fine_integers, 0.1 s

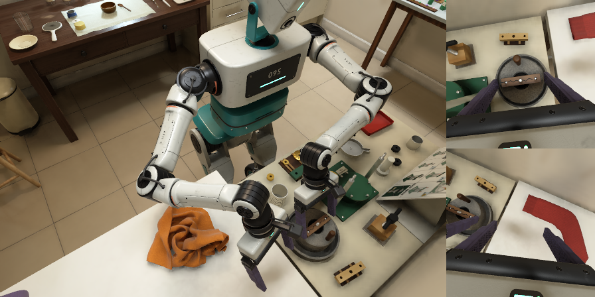R 567 -287 178, 36 14 -92, 32 -95 -2, 118. L 528 -76 102, 37 2 -93, 5 -100 0, 115. Base. Camera 665 -513 923, -51 33 -79, 53 85 1
56707,-28692,17849,-29635,-4791,-5883,11800,52780,-7617,10181,-30708,-761,-5946,11532,0,0,0

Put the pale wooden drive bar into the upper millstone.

56704,-28685,17849,-29632,-4793,-5881,11800,52786,-7615,9336,-30725,-764,-5987,11532,-6,-2,2
